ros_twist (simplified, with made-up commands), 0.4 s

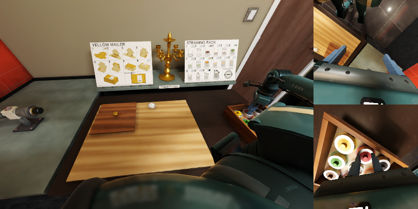R 203 -716 64, 0 0 -100, 40 -92 0, 32. L 263 235 419, 0 0 -100, 0 100 0, 110. Base. Head -30 42. Camera 102 -42 489, 64 -37 -67, -50 -87 0

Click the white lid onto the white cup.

right_twist: {linear: {x: 0.037, y: 0.049, z: 0.101}, angular: {x: 0.00, y: 0.00, z: 0.00}}
right_gripper: {position: 0.032}
left_twist: {linear: {x: 0.000, y: 0.000, z: 0.000}, angular: {x: 0.00, y: 0.00, z: 0.00}}
left_gripper: {position: 0.110}
cmd_vel: {linear: {x: 0.000, y: 0.000}, angular: {z: 0.000}}
head: {pan: 0.00, tilt: 0.00}
